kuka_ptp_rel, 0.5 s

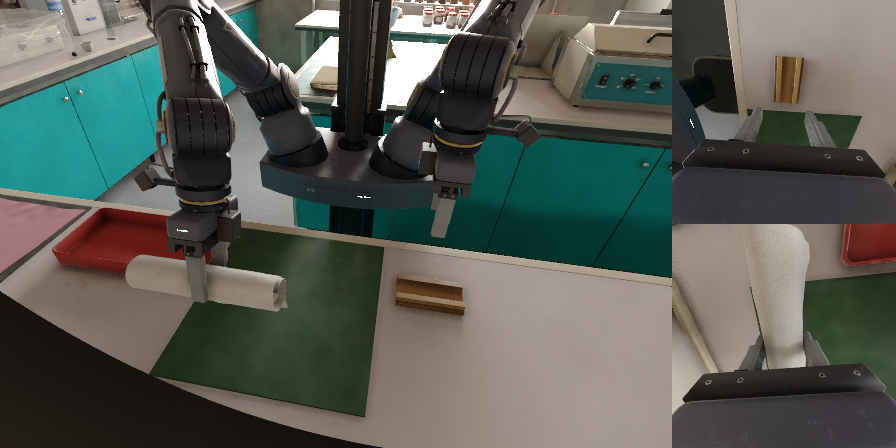R joints -2 46 18 74 -44 58 -55, 620 -125 961, 26 0 -96, -96 1 -26, 50. L joints -3 23 8 92 -24 71 -71, 471 200 1025, 0 0 -100, 100 -2 0, 61. Torso joints 507. Base. Camera 959 114 1365, -78 -12 -61, -18 98 3

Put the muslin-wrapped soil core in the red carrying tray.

R: PTP_REL {A1 15.84, A2 -12.30, A3 2.76, A4 14.03, A5 2.03, A6 -6.43, A7 -10.61}
R: GRIP(40.3)
L: PTP_REL {A1 0.02, A2 0.06, A3 -0.01, A4 -0.01, A5 -0.01, A6 -0.04, A7 0.00}
